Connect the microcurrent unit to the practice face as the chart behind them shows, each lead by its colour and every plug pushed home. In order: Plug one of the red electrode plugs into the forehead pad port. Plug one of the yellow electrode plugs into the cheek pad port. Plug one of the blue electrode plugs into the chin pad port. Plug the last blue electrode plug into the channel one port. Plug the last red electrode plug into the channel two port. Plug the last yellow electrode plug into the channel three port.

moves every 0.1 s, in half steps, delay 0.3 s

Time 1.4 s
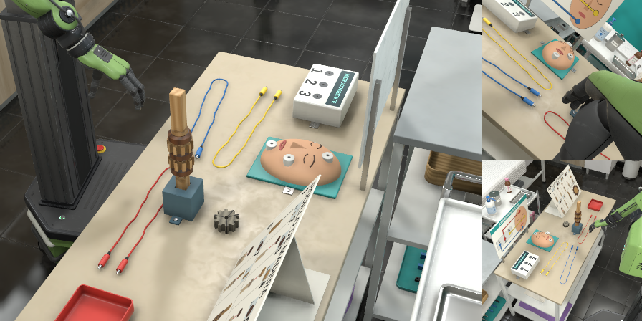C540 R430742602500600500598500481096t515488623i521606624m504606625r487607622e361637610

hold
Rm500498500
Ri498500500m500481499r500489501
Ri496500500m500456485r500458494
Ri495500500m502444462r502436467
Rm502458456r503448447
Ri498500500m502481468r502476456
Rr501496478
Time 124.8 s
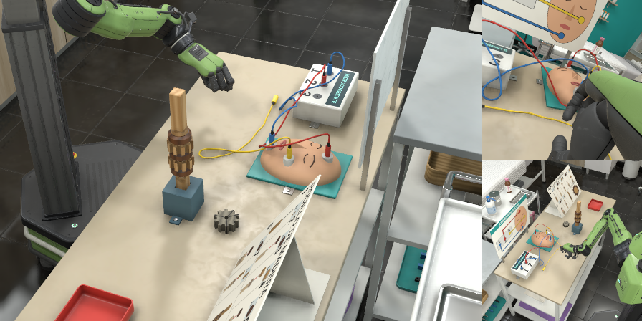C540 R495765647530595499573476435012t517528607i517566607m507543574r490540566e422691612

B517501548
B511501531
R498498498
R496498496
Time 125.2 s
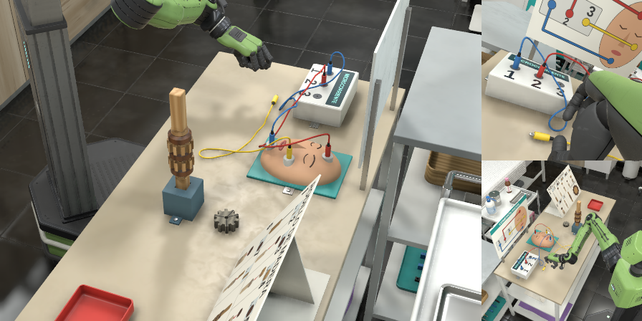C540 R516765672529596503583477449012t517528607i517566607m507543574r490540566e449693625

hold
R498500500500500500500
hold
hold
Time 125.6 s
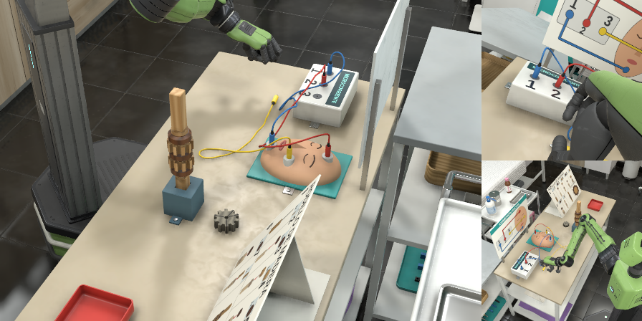C540 R518765675529596504584476451012t517528607i517566607m507543574r490540566e453691627

hold
R501512490500500502500
R504526480502500504500
R507542469503498506500
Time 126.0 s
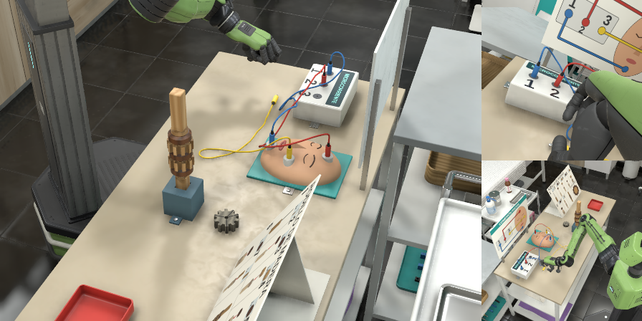C540 R518765675529596504584477450012t517528607i517566607m507543574r490540566e453691626

R508550461503498508500
R504546460501500508500
R499534468501500506500
R498522478
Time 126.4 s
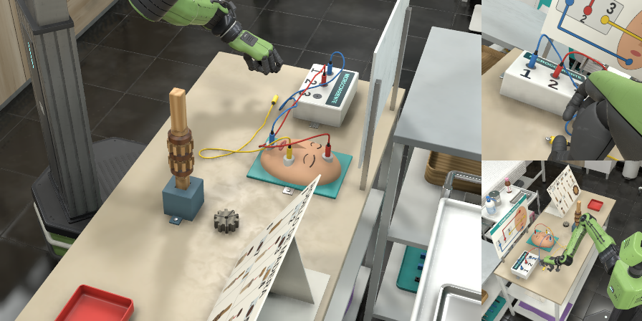C540 R519773669525597506585481451012t517528607i517566607m507543574r490540566e452691626

R501514486502500502500
R501508494
hold
hold
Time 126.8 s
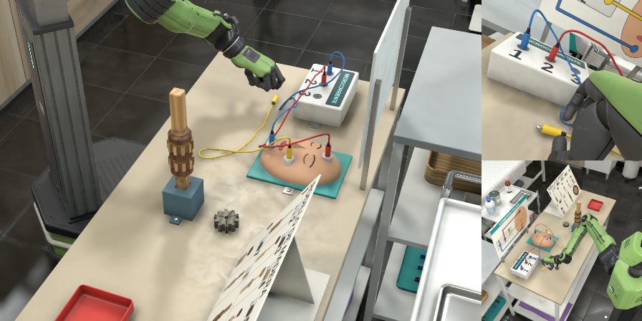C540 R520779663522597507586484451012t517528607i517566607m507543574r490540566e451691626

R500498500
hold
hold
hold
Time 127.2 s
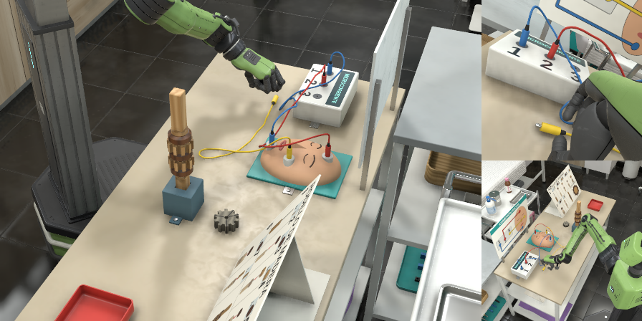C540 R520779663522597507586485451012t517528607i517566607m507543574r490540566e451692626

hold
hold
R500498500
hold
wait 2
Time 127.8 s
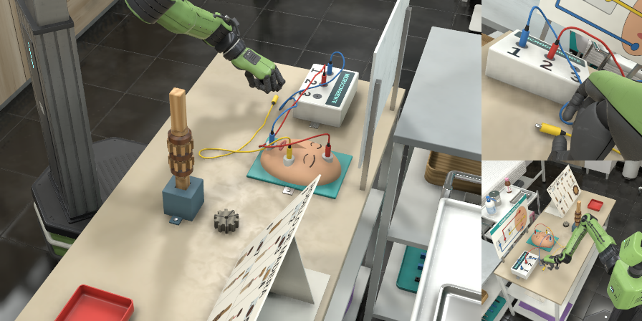C540 R520779663522597507586485450012t517528607i517566607m507543574r490540566e451691626

R502504500502498500500
R506508497504496500500
R513512495508494501500
R515516493510492503500
R513516493510492503500
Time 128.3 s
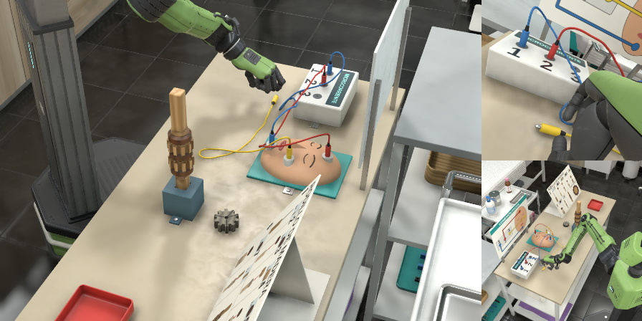C540 R520779663521597508586485451012t517528607i517566607m507543574r490540566e451691626

R511516493510492503500
R509516495510490503500
R507514495512490503500
R506512497512492503500
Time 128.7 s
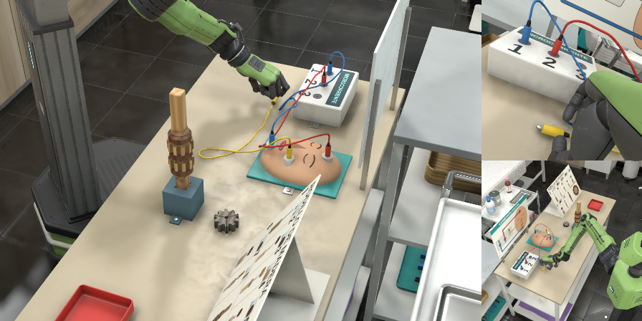C540 R523783662519597516589490455012t517528607i517566607m507543574r490540566e452690626

R504512496512492503500
R502510496512490503500
R500510496512490503500
R500510498512490501500
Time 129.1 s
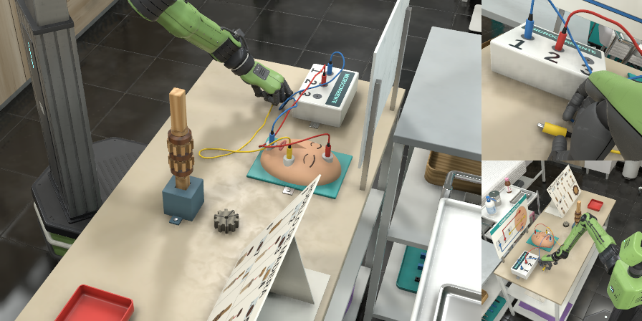C540 R524786661515596525592496461012t517528607i517566607m507543574r490540566e452690626

R500512500512492499500
R500508500510494497500
R500506500508496499500
R500504500504498498500i500500501r500500501
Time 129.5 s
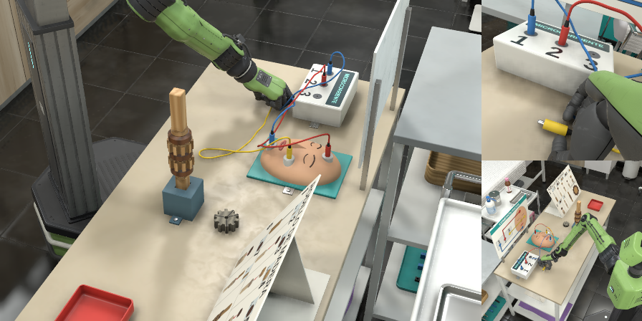C540 R524788661511593534595501468012t517528607i517566607m507543574r490540566e450692625

R500504502502498498500
hold
hold
Rt500504500i500496500
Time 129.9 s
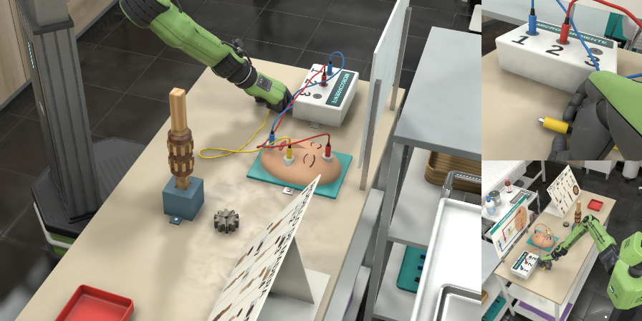C540 R524789661512591539595501470012t517527606i517566608m507543574r490540566e448695625

Rt500505500i500495500
hold
Ri501495500
Ri501495500
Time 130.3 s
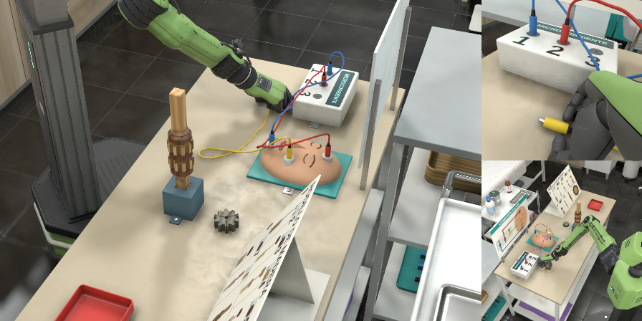C540 R524789661512591539596500471012t517528606i517566608m507543574r490540567e447695625

Rt500502500
Ri500495500
Rt500503500i500495500
hold
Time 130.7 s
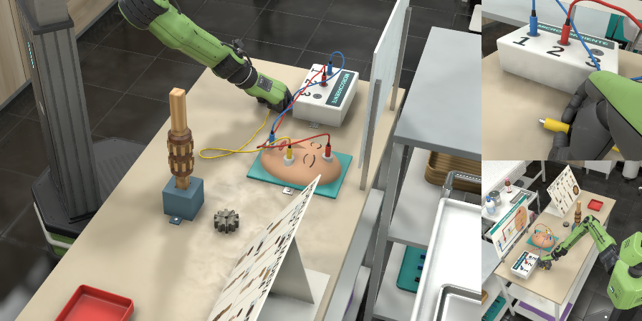C540 R524789661512591539596500471004t518533606i518561608m507543574r490540567e447695625

Rt500501499i500498499r500500499
Rt500505497i501494497m500500498r500500497
Rt501508496i502491495m500500497
Rt501508496m500500497r500500497
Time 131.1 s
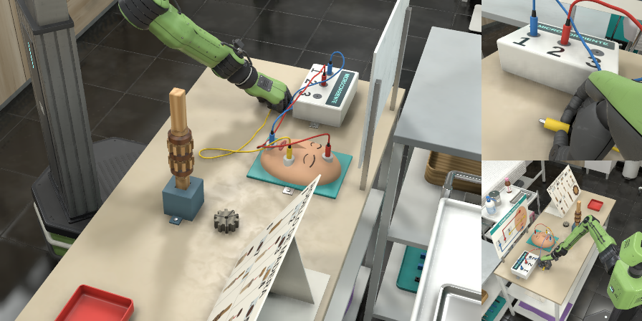C540 R525789661512591539596500471002t518534606i518559608m507543574r490540567e447695625

R496500500500502502500m500500497r500500497
R496500500498502502500t501508497i501491496m500500497r500500497
R496498500494504503500m500500497r500500497
R498494500492506503500m500500497r500500497
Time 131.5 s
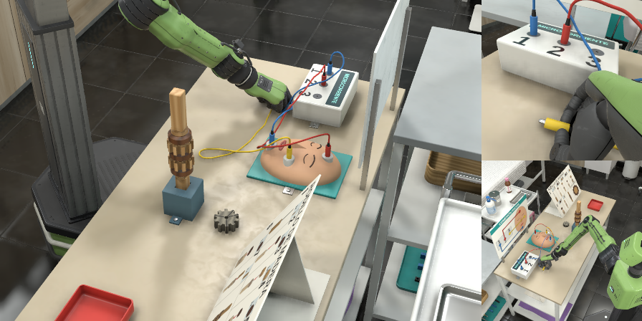C540 R524789661512591539596500471000t518536605i519558607m507543571r490540563e448695625

R498490500490508503500
R498488502488508501500t500506497i501493497m500500497r500501497
R498488504486510499500t500503498i501496498m500500497
R498488504486510497500t500503499
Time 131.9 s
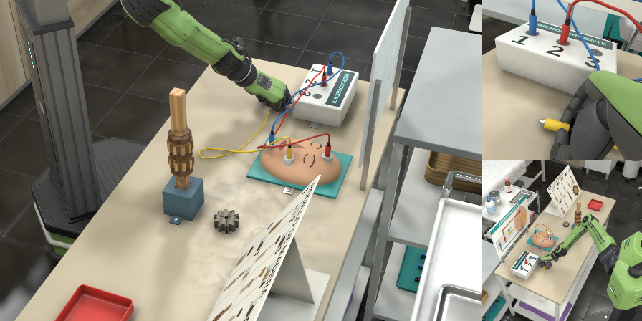C540 R524788661512593536595500468000t518536606i518558608m507543568r490540560e449693625

R495486506488510497500i501495498m500501498r500502499
R493486505488510497500
R493484505488510497500
R491482507488510497500
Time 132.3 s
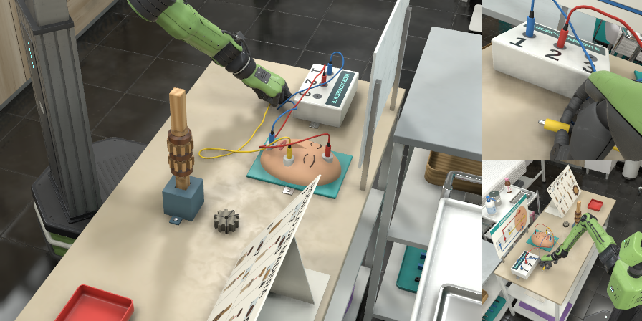C540 R524786661515596525592496461001t517535606i519558608m507543564r490541557e452690626

R489482509488508497500
R485482508488508497500
R485486507492508497500
R489488505494506499500
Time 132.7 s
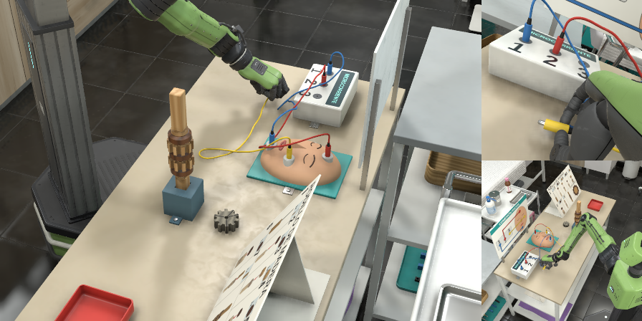C540 R522782662519597515589490455002t517534606i519557608m507544564r490543556e452690626

R492492503496504500500
R494494503496502500500
hold
hold
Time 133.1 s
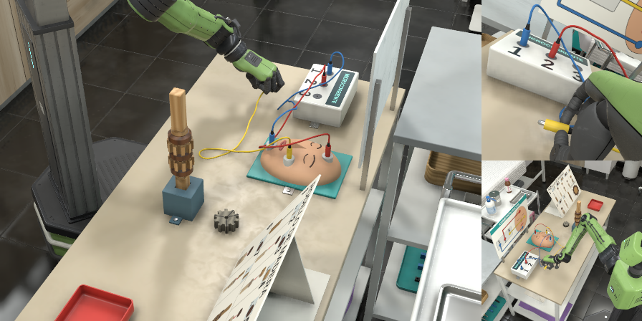C540 R520779663521597508586485451002t517534606i519557608m507544564r490543556e452690626

hold
R505496511498492500500
R512492521496482502500
R517486534494470501500
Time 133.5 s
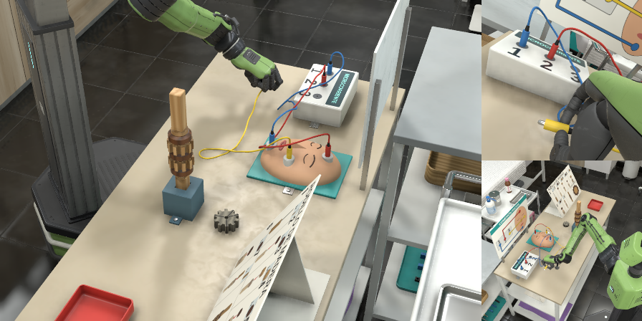C540 R519779663521597507586485451002t517534606i519557608m507544564r490543556e452690626

R524482543490460501500
R531478549490452499500
R533476550490448497500
R535476546491446493500t501505498
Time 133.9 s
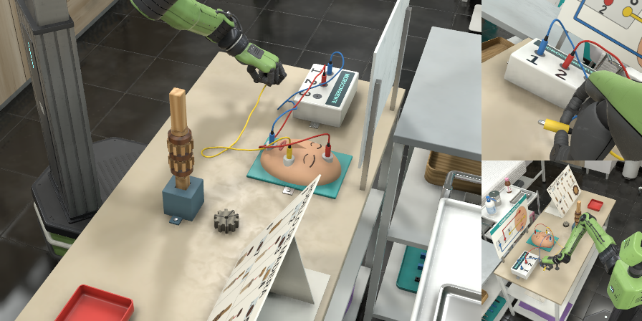C540 R523776670519598506594483470002t517534606i519557608m507544564r490543556e454689626

R538476542491446491500t501506497i501494497m500501500e504502502
R539476534493448489500t501507497
R539478528493448487500t501506497m500501499
R536480518495450485500t500507497
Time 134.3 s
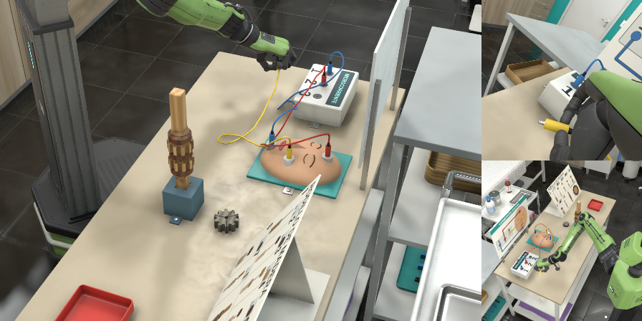C540 R529771679520598506598479505001t517534606i519557608m507544564r490543556e456688627

R533480508495452485500t501508496i502493496
R528482499495456485500t501509496i502492495
R525482493495458485500i501491495
R520484484496458483500t501509496i501491495
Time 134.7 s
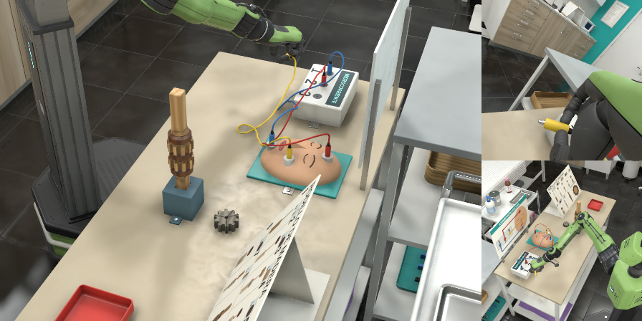C540 R538766684527596511584471546002t517535606i519557608m507545563r490543556e458687628

R515482475494458483500
R509484467492460483500
R506484460492462481500
R503484452490462479500
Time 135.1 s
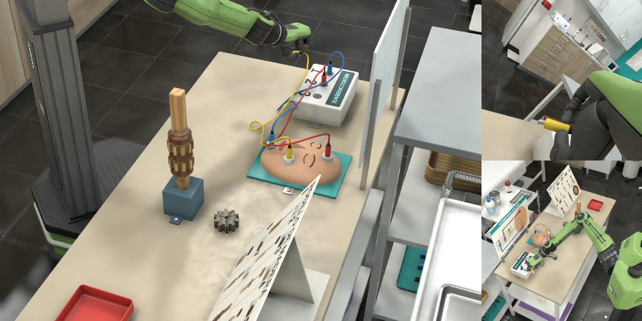C540 R543762681534593517561465571001t518535606i519557608m507545563r490543556e459686628

R502484446486462476500
R500484440485462470500t501508496i501493496
R501486436483464466500t501509496i501492496
R504488438482470462500i501491495
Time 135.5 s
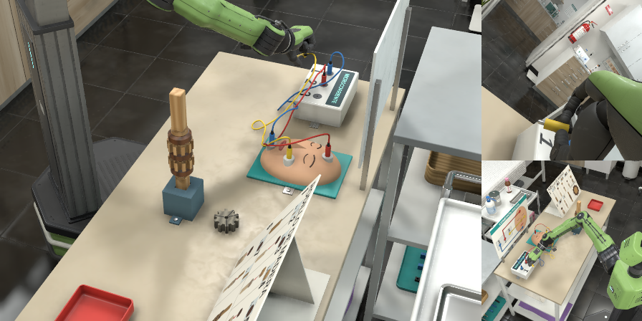C540 R545759671543588521532464587001t518535606i519557608m507545563r490543556e459685628

R508492446482478458500
R513498455482484456500t501508496i500492496
R516504461480490456500t501505498i500495498r500500499
R519508470481496454500t501504498i500496498
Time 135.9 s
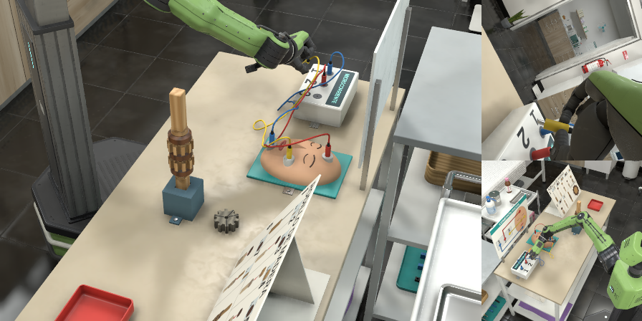C540 R546756658562575522502470595001t518535606i520557608m507545563r490543556e458687628

R521512476482500456500r499500500
R520516484484504464500t500505498m500499501r500500501
R515520490487506472500
R511524495490508481500
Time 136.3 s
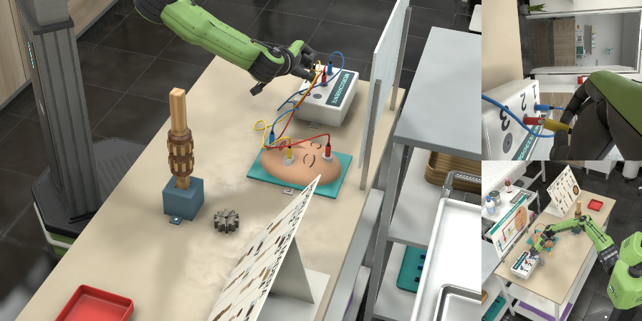C540 R550756651581556518491483598002t518535606i518557608m507545563r490543555e455693628

R506526499493510487500
R504524500497510494500
R502518500500508500500
hold
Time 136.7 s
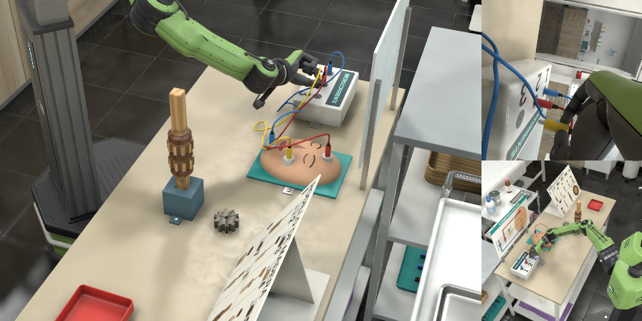C540 R554761649591540508494494600001t518535606i518557608m507544563r490543556e452703630

R500502502
hold
hold
R498502498496500502500
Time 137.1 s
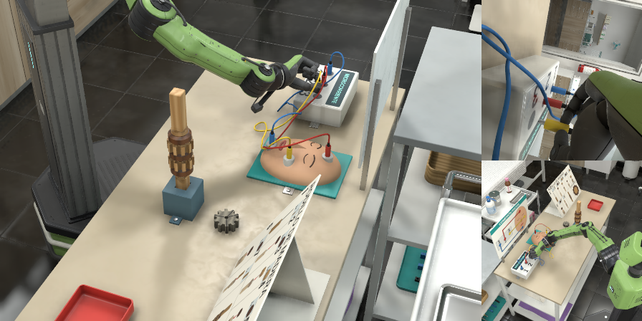C540 R554763649591540504498494600001t518535606i518557608m507544563r490543556e451705630

R498504496494500501500
R498502498496500502500
R500500500
R500502500
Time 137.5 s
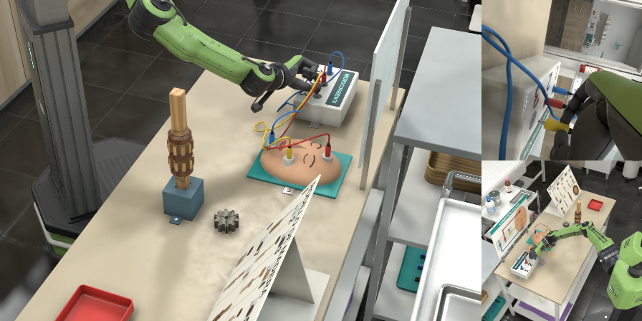C540 R554763648591541503498496600001t518535606i518557608m507544563r490543556e451705630

R500506500500502500500
R500508500500504500500
R500506502500504500500
R500506502
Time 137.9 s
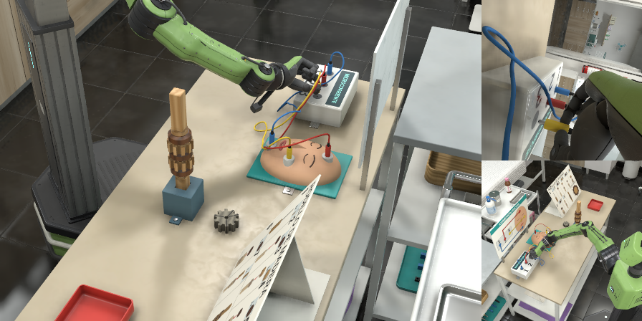C540 R554764648591541503498497600001t518535606i518557608m507544563r490543556e451704630

R500504502500502500500
R500504500500502500500i501494498
R500504500500502500500t501506497i501494497
Rt501507497i501493496
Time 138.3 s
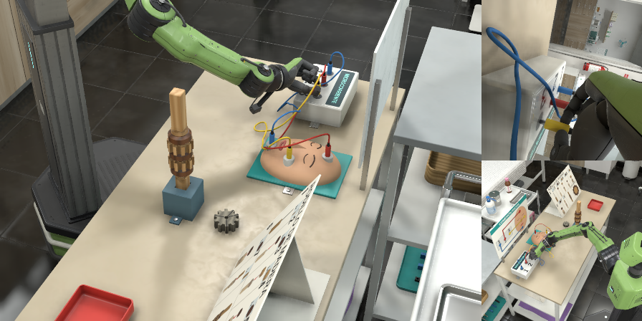C540 R554765648591541501501497600001t517535606i518558608m507544563r490543556e450706630

Rt501508496i501492495m500501499
Rt502509496i502491495r500500499
Rt502510495i502490495
R498504498t502512494i502489494
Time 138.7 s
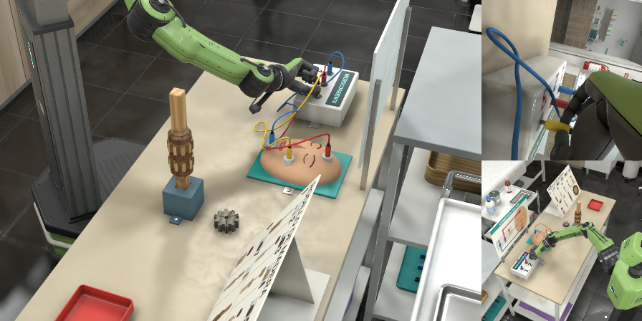C540 R554766648591541500501497600001t517535606i518557608m507545563r490543556e450706630

R500506498500502500500t503518490i504483489m500499501r500500501
R500508500500504500500t503520488i504481487r500500501
R500512500500504500500
R498514498500504500500
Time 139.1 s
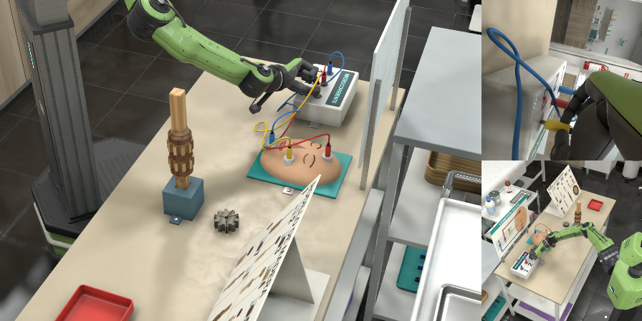C540 R554766648591541500502497600001t517536606i518557608m507545563r490543556e450707630

R498516496500504500500m500501499r500500499
R498518496500506500500
R499520494
R497520494500504502500
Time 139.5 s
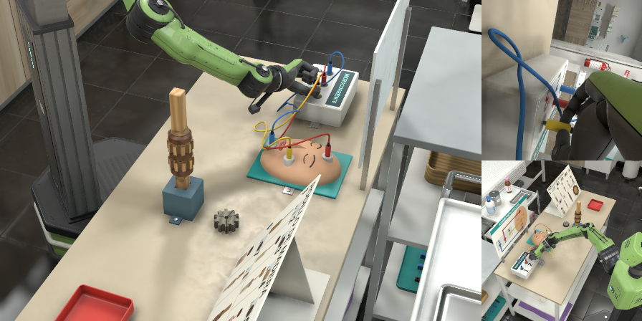C540 R554767648591541498504497600000t516536605i519557608m507545563r490543556e450708631

R499518494500504502500
R497518494
R497520494500504500500
R497522494500504500500
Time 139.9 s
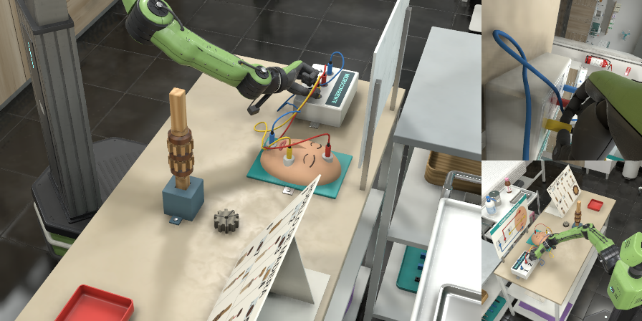C540 R554768648591541496506497600000t516536605i519557608m507545563r490543555e449709631

hold
hold
R498514496
R498508498500500502500
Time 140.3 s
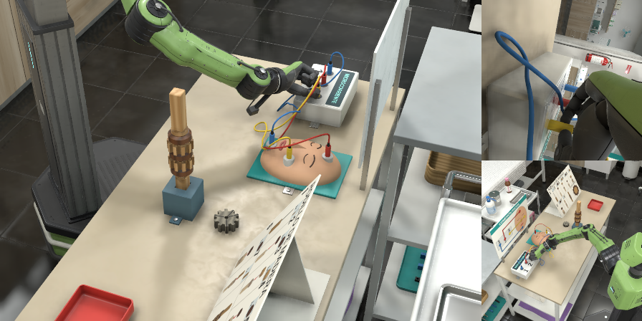C540 R554769648591541494508496600000t514537605i519557608m507545563r490543555e449710631

R498504498498496500500
R498500498498496500500
R498498498
R498498498500498500500
hold
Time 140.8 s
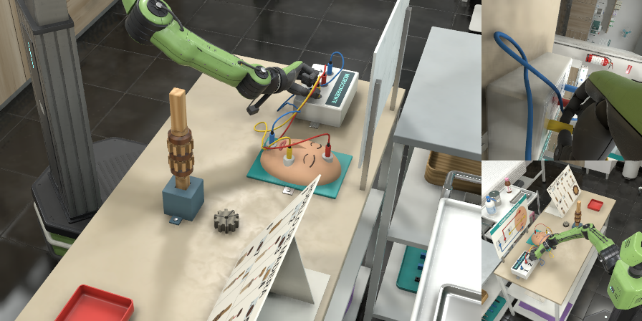C540 R554768648591541496506497600000t515536605i519557608m507545563r490543555e449708631

Rt504518490i503482488
Rt505520488i504480486
hold
Rt505519488i504480486
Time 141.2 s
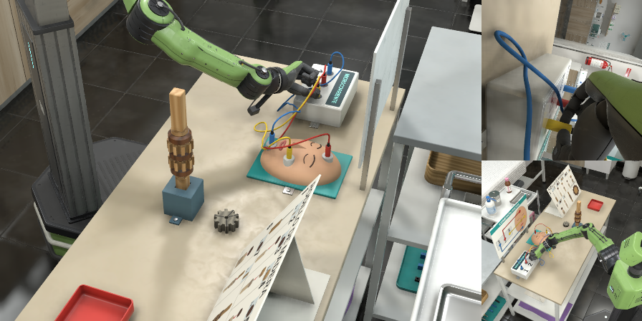C540 R554768648591541497505497600000t516537606i519558608m507545563r490543555e449708631

Rt504513493i503486491m500499503r500499502
Rt502501498i500499497m500498507r500499505
Rt502493502i499508499m500499507r500498509
Rt502491501i499509500m500499506r500498508
Rt501491501i499509500r500499505
